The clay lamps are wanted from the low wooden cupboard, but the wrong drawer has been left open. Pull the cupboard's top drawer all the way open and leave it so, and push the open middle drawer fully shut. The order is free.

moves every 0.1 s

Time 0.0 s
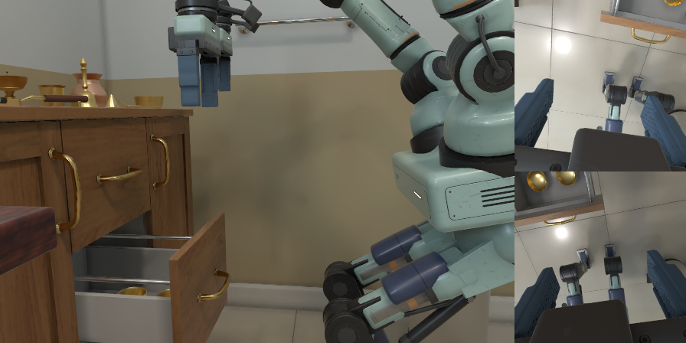C508 R478484495500600500516500599094e551421510 L478495417500600500516500599094e546415394

L500500500500500500460
L500506502498503501460
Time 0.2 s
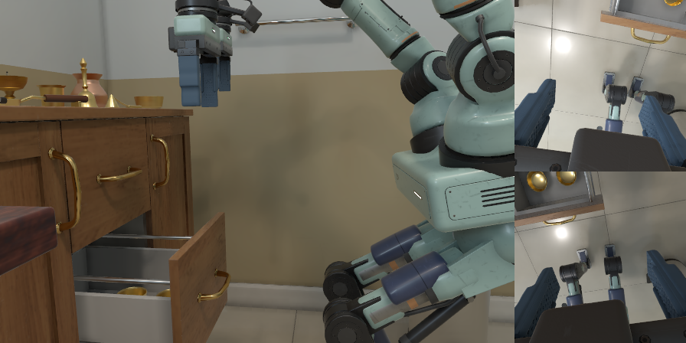C508 R478484495500600500516500599094e551421510 L478495417500600500516500599074e546415394

L501517505494508503460
L502527509490513505460
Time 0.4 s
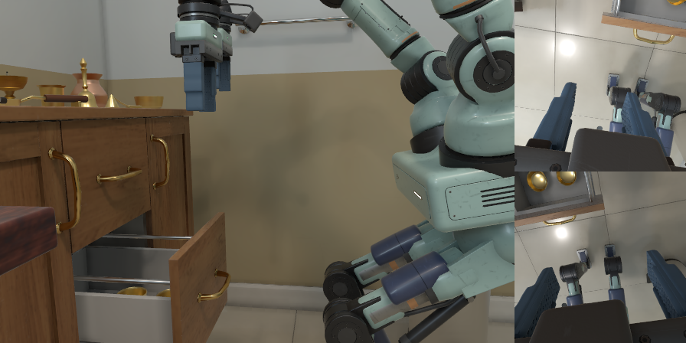C508 R478484495500600500516500599094e551421510 L478499418498600496521504598036e545415395

L503532511487516507460
L502533511487517508479
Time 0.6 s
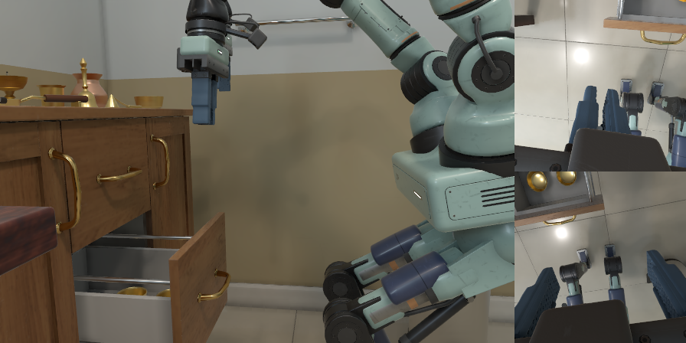C508 R478484495500600500516500599094e551421510 L478503419495599491528510596010e544415397

L502534511487518508500
L502534511487517507500
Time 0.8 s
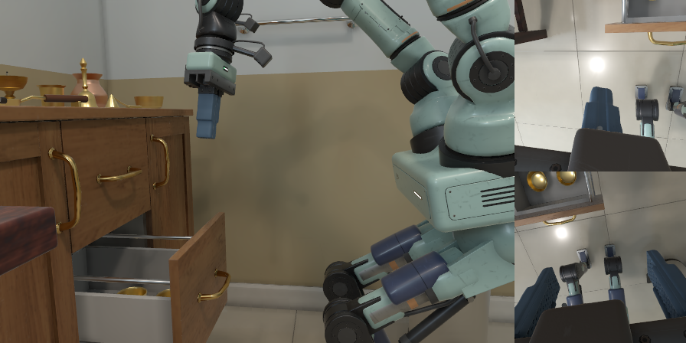C508 R478484495500600500516500599094e551421510 L478510421487598482539522589000e543416399

L502534512487517507500
L502533512487517507500
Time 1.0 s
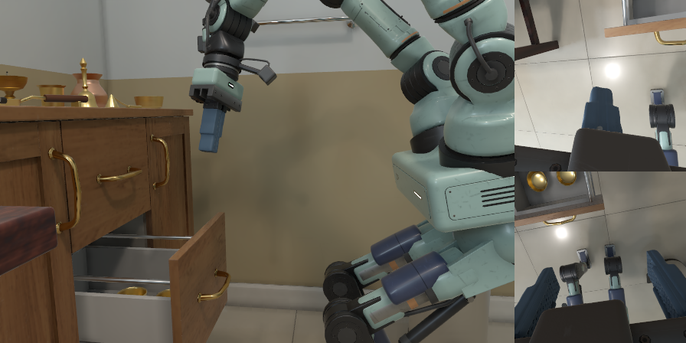C508 R478484495500600500516500599094e551421510 L479516423481595476547530583000e541417402

L501533512487518507500
L501533512487517507500
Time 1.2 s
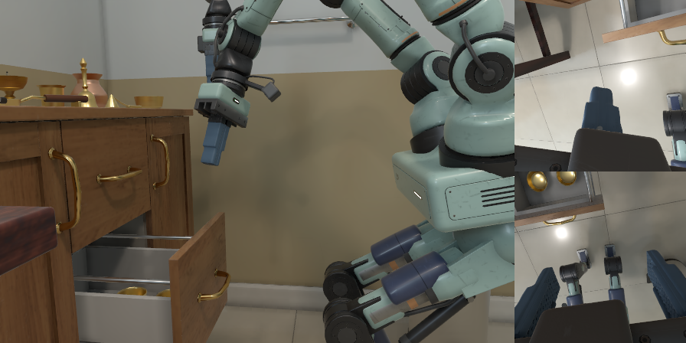C508 R478484495500600500516500599094e551421510 L479522425474592471554539575000e538418406

L501533512487517507500
L501532512487517508500
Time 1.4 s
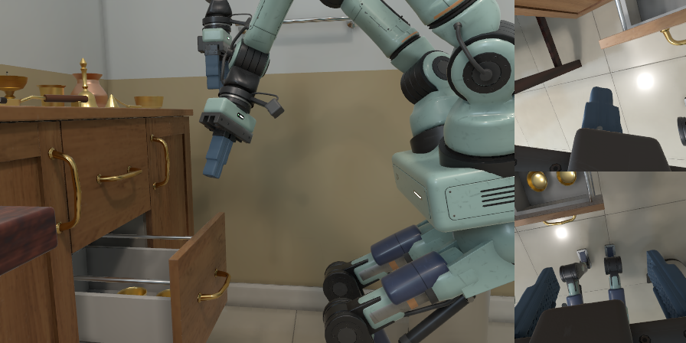C508 R478484495500600500516500599094e551421510 L479528428468588466559547566000e536420411

L502532513487517508500
L502532513487517508500
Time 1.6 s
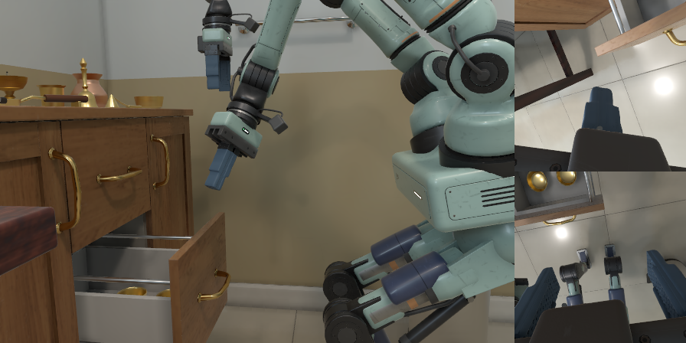C508 R478484495500600500516500599094e551421510 L479532429462585464562553558000e533423416

L501532514487517507500
L501532514487518507500
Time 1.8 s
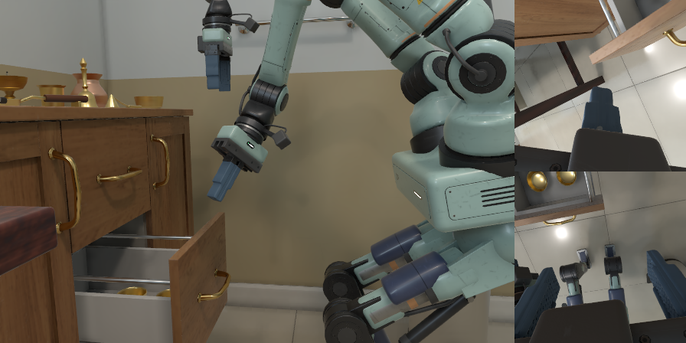C508 R478484495500600500516500599094e551421510 L479539432453579461566561544000e531427423

L501532514487518507500
L502532514487518507500
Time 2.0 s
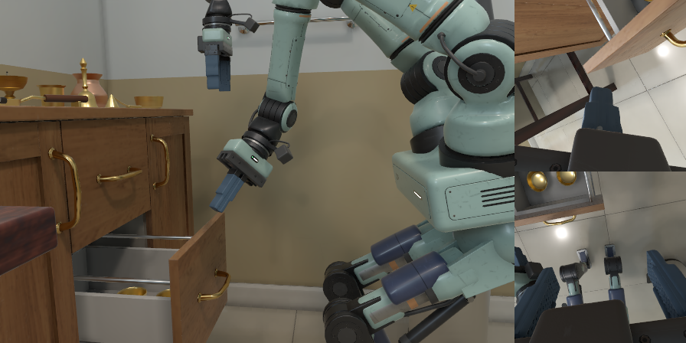C508 R478484495500600500516500599094e551421510 L480544435445574461567567532000e529431429

L501532514487517507500
L501532514487517507500
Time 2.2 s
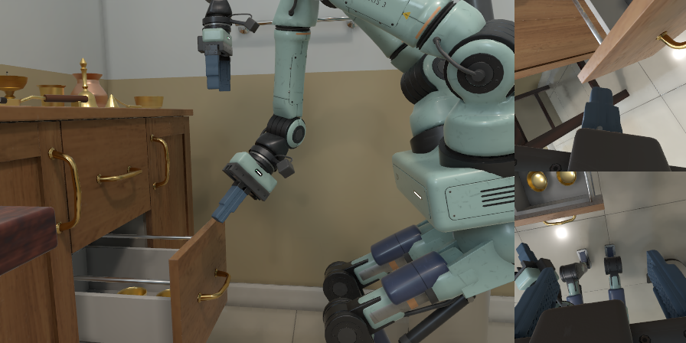C508 R478484495500600500516500599094e551421510 L480550437438568461567571519000e527437436

L501532515487517508500
L500532516487517507500
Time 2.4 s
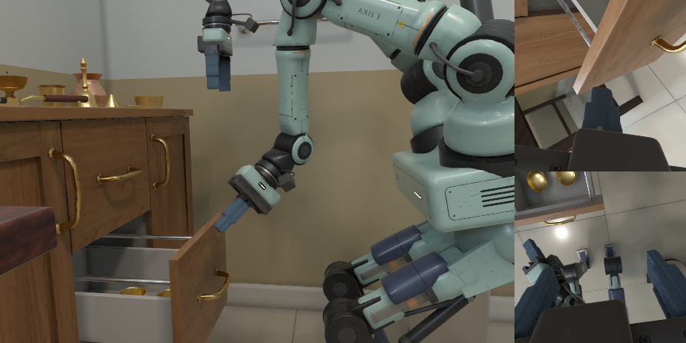C508 R478484495500600500516500599094e551421510 L480556439431562463565575507000e526444443

L497532516488516507500
L491531514491512505500
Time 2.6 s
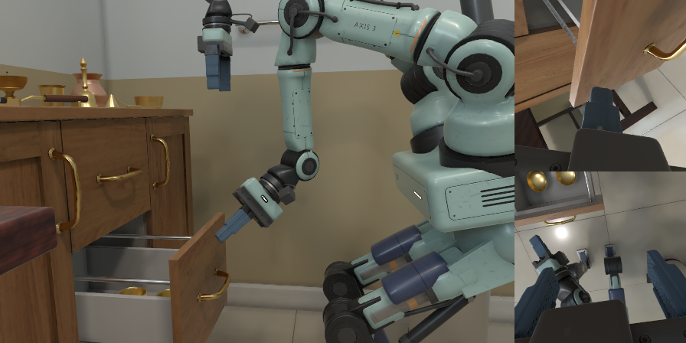C508 R478484495500600500516500599094e551421510 L479561442426557465562578495000e525452449

L486530513
L486523510
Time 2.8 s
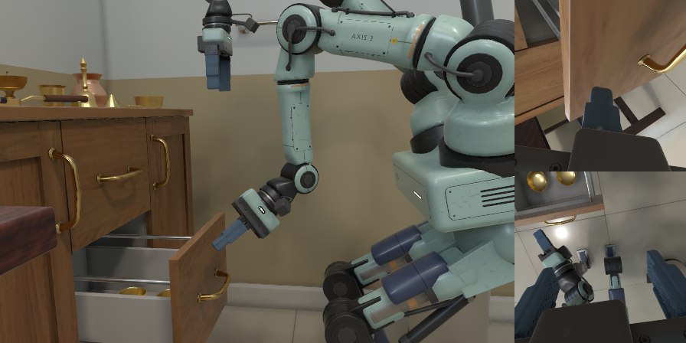C508 R478484495500600500516500599094e551421510 L477566444424555466561579490000e525459452

hold
L497505502500500500500
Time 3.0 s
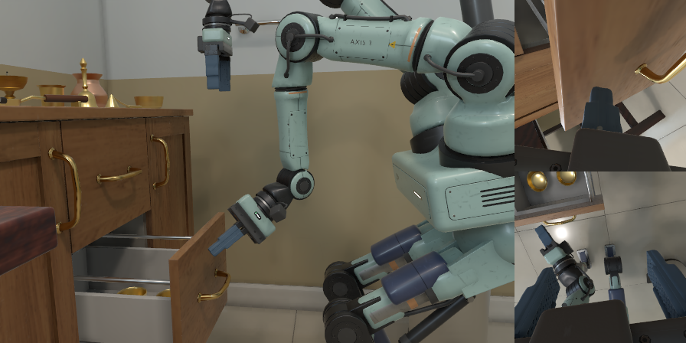C508 R478484495500600500516500599094e551421510 L475569445424555466561579490000e524462453

hold
L500500500
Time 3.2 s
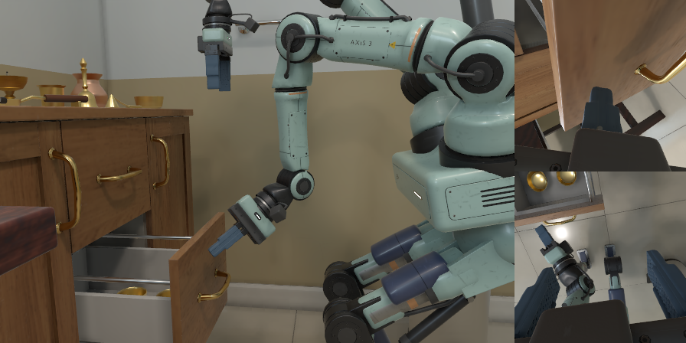C508 R478484495500600500516500599094e551421510 L475569445424555466561579490000e524463453

hold
L493499501
L483499503
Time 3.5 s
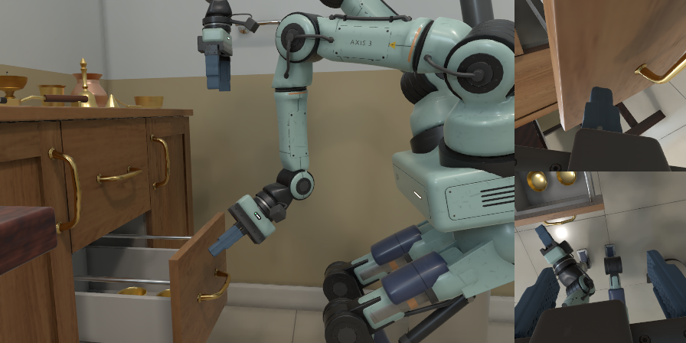C508 R478484495500600500516500599094e551421510 L475569445424555466561579490000e524463453

L468499505
L456499507
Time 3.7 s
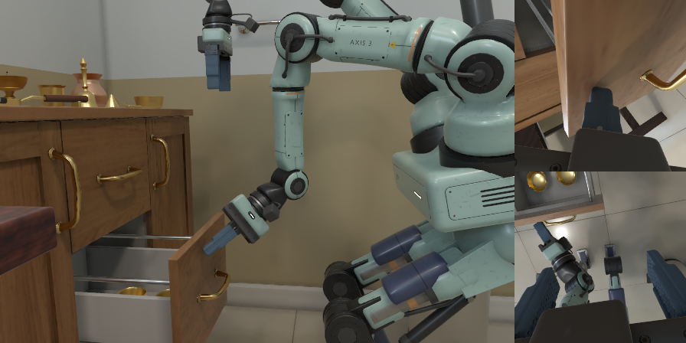C508 R478484495500600500516500599094e551421510 L471568446424555466561579490000e523463452

L444500509
L439500510
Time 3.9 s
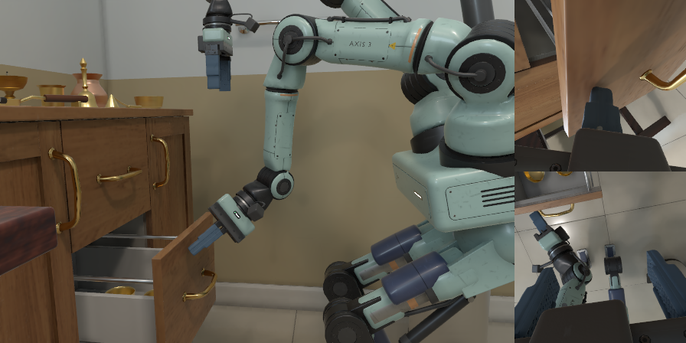C508 R478484495500600500516500599094e551421510 L462568448424555466561579490000e522465450

L438500510
L439500510
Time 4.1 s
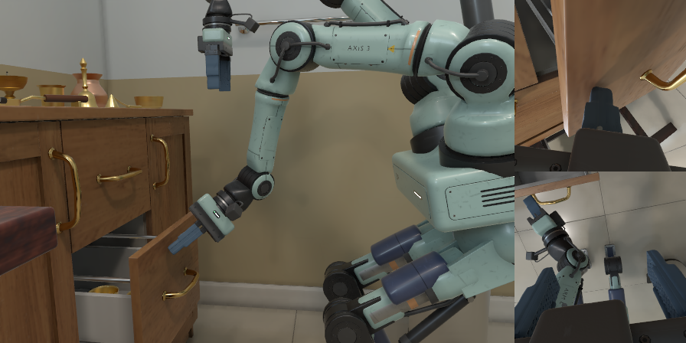C508 R478484495500600500516500599094e551421510 L451568449424555466561579490000e520468449

L441500509
L445500509
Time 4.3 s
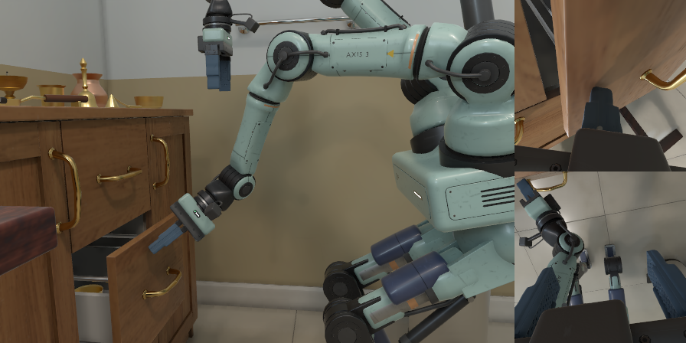C508 R478484495500600500516500599094e551421510 L441568451424555466561579490000e519473447

L453499507
L464499506
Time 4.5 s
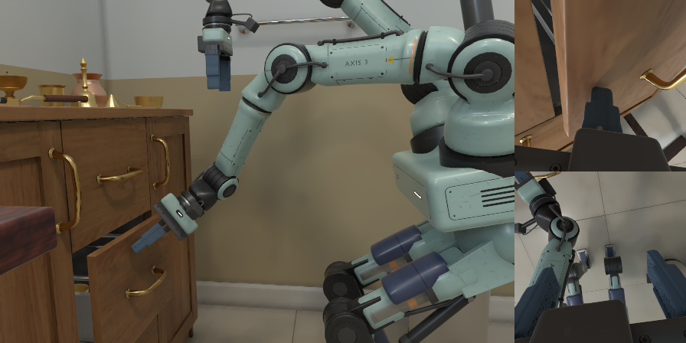C508 R478484495500600500516500599094e551421510 L432568452424555466561579490000e518479446

L472499504
L477500504
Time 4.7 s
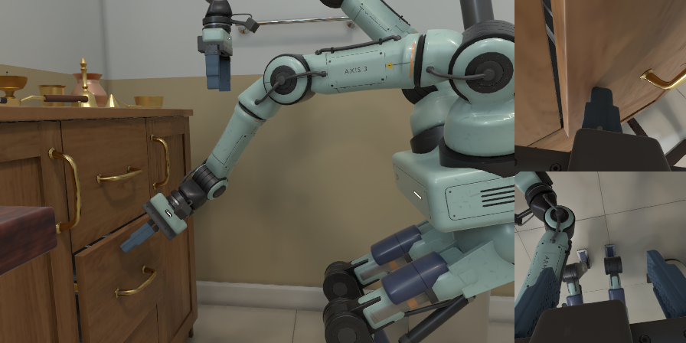C508 R478484495500600500516500599094e551421510 L427568453424555466561578490000e517484445

L482500503
hold
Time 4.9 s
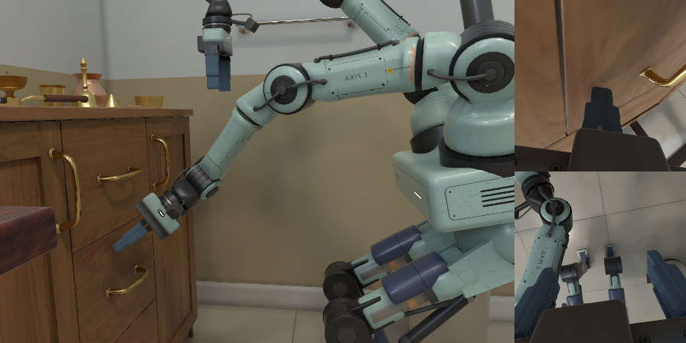C508 R478484495500600500516500599094e551421510 L423568453424555466561579490000e517488444

hold
hold
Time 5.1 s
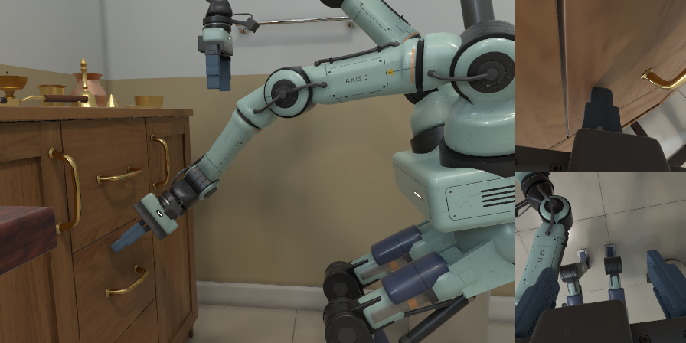C508 R478484495500600500516500599094e551421510 L423568453424555466561579490000e517489444

L500499502
L511496503
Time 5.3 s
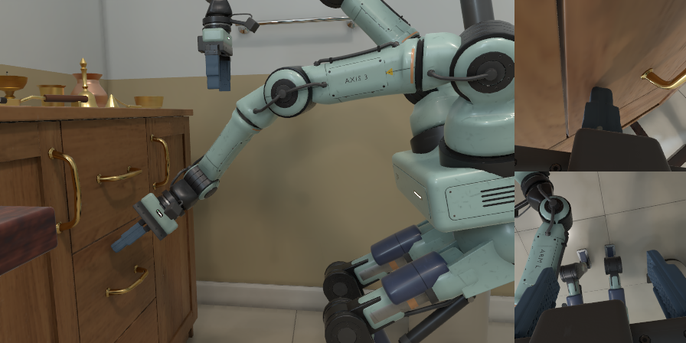C508 R478484495500600500516500599094e551421510 L423568453424555466561579490000e517488444

L524490504
L540480506
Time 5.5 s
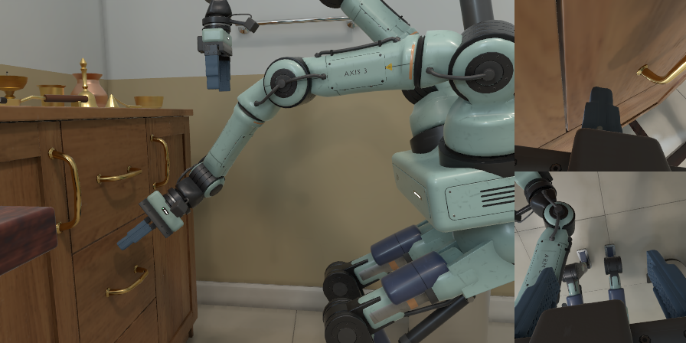C508 R478484495500600500516500599094e551421510 L428567454424555466561579490000e518484445

L545473507
L534478506e514458518
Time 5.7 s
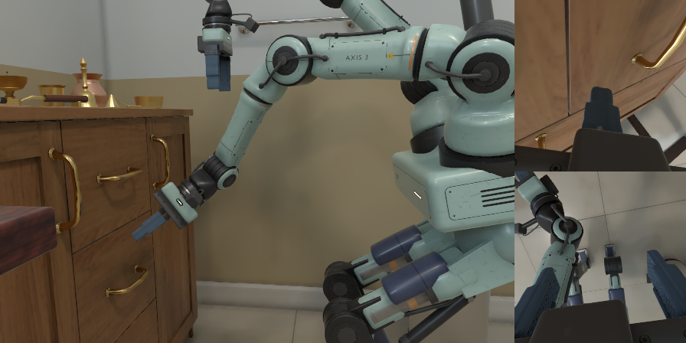C508 R478484495500600500516500599094e551421510 L435562456423555467561579490000e519474448

L518489503e517479523
Le519496528
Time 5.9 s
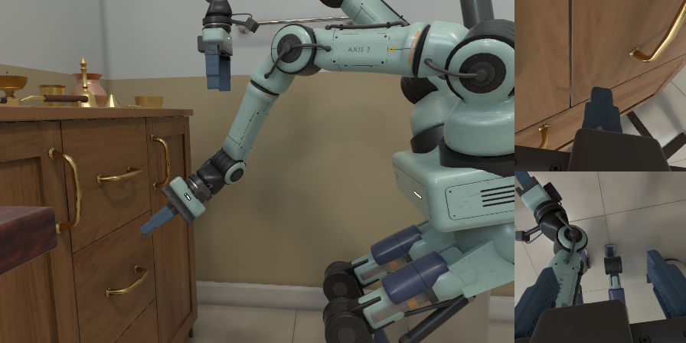C508 R478484495500600500516500599094e551421510 L438560456423555466561579490000e522469451

Le520503529
Le522505529
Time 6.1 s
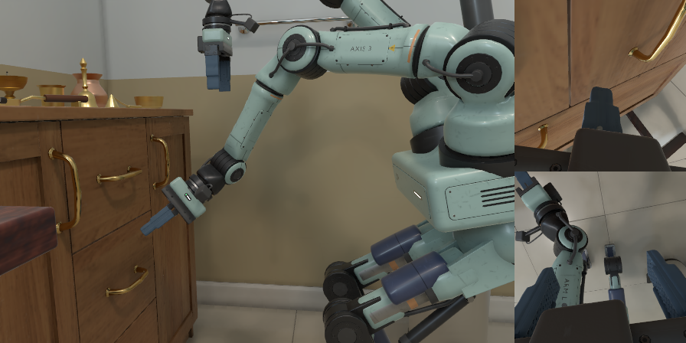C508 R478484495500600500516500599094e551421510 L438560456423555466561579490000e525469456

Le522508528
L501499500e522510527
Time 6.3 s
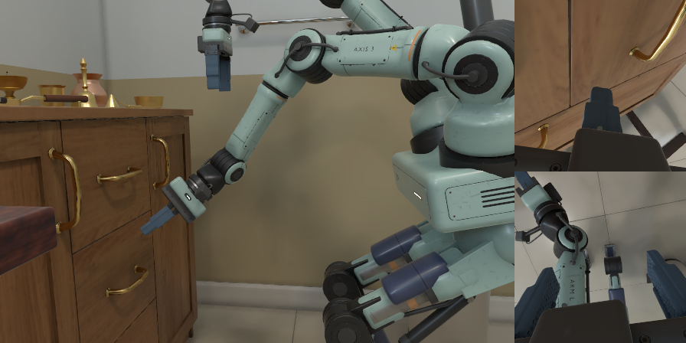C508 R478484495500600500516500599094e551421510 L438560456423555466561579490000e529470461

Le522512525
Le520512521
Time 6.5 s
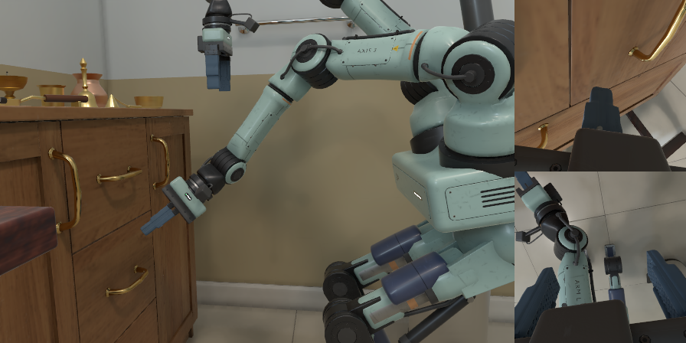C508 R478484495500600500516500599094e551421510 L438560456424555466561579490000e532472466

Le518515519
L500500500e518514516
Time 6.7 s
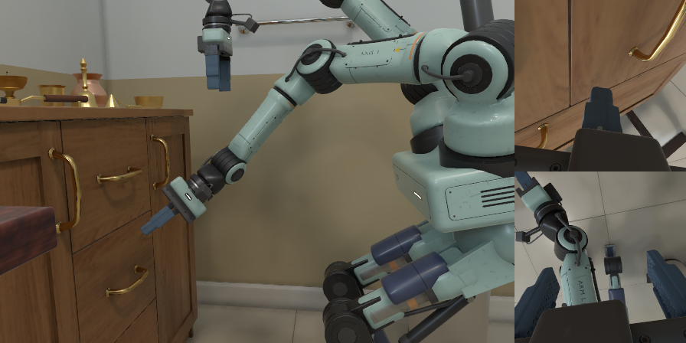C508 R478484495500600500516500599094e551421510 L438560456424555466561579490000e536475469

Le516516515
Le513515512
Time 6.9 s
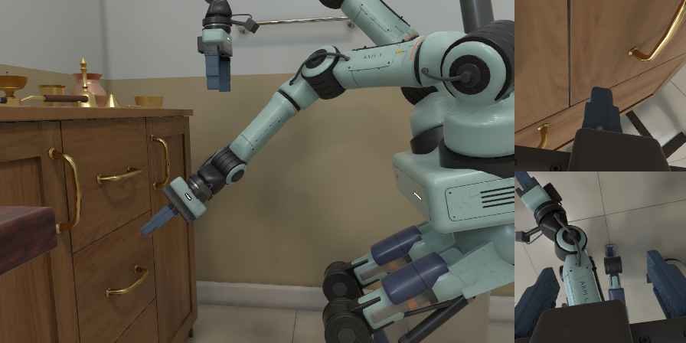C508 R478484495500600500516500599094e551421510 L438560456424555466561579490000e538478472

Re500498500 Le512513510
Le511514508
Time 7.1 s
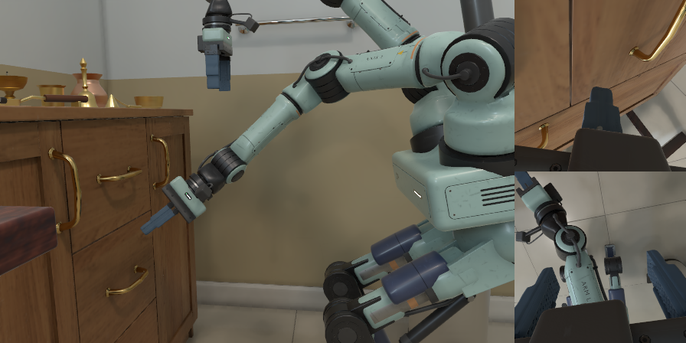C508 R478484495500600500516500599094e551420510 L438560456424555466561579490000e541480474

Le509513507
Le508512506
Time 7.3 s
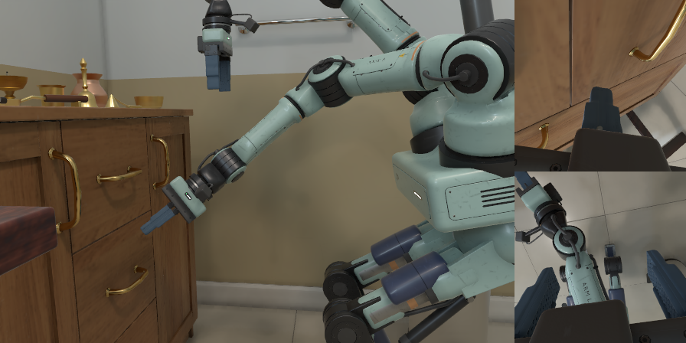C508 R478484495500600500516500599094e551421510 L438560456423555466561579490000e542482475

L500500500500500500533e508511505
L507486504e513495509
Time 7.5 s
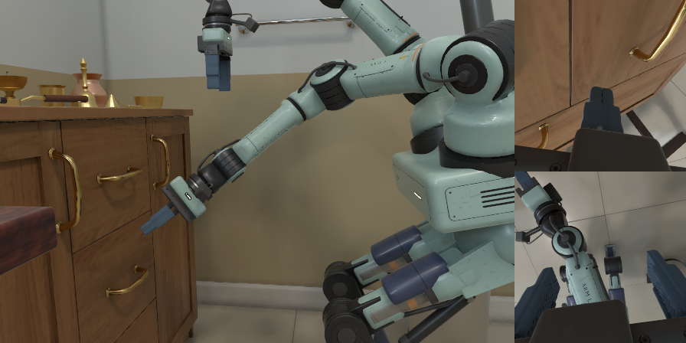C508 R478484495500600500516500599094e551421510 L438560456423555466561579490015e544484476

L516469510e520476513
L521451515e524455513
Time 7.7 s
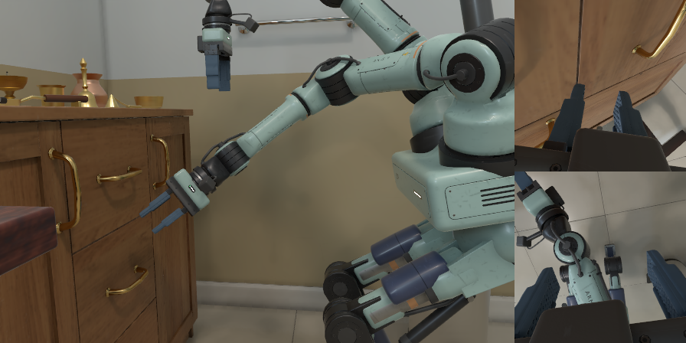C508 R478484495500600500516500599094e551420510 L441554458423555466560579490033e547481478

L518443517e521449508
L512441517e516447501
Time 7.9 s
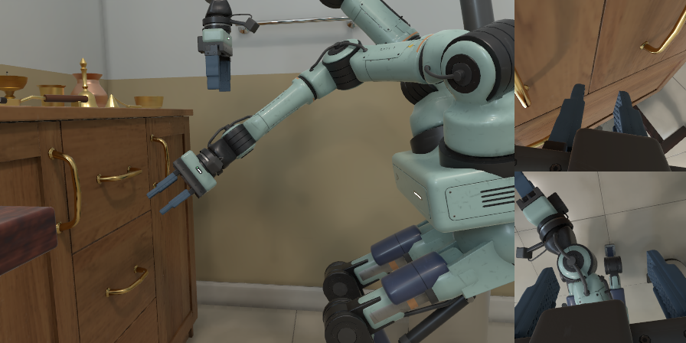C508 R478484495500600500516500599094e551421510 L444544461423555466560579490033e551473480

L507442517e512452497
L499451514e503461492
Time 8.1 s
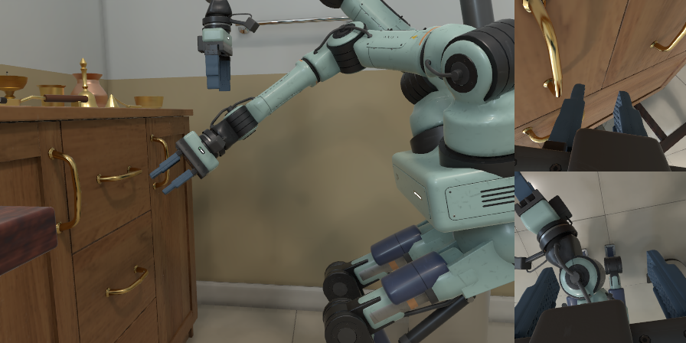C508 R478484495500600500516500599094e551421510 L445534464423555466561579490033e553464480

L489463511
L478479505
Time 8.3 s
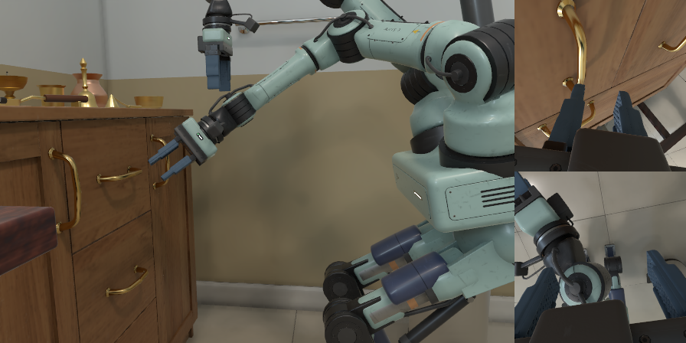C508 R478484495500600500516500599094e551421510 L443527466423555466561579490033e553458478

L470494498
L469506493
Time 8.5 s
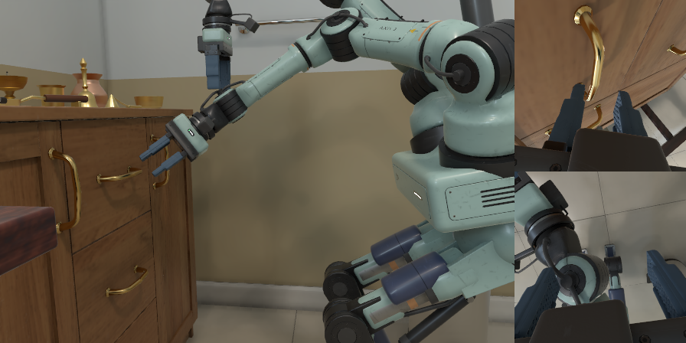C508 R478484495500600500516500599094e551421510 L438527466424555466561579490033e549458476

L471513491
L476515491
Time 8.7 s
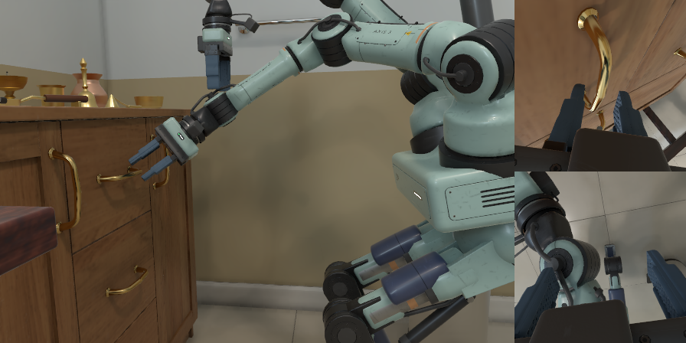C508 R478484495500600500516500599094e551421510 L433529464424555466561579490033e544460473

L480515492
L486511494
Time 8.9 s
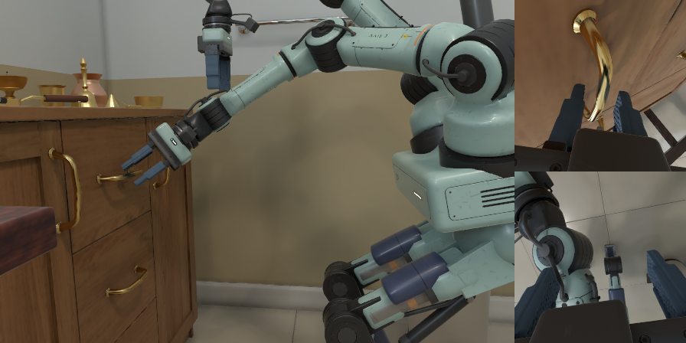C508 R478484495500600500516500599094e551421510 L430532462424555466561579490033e540463471

hold
hold
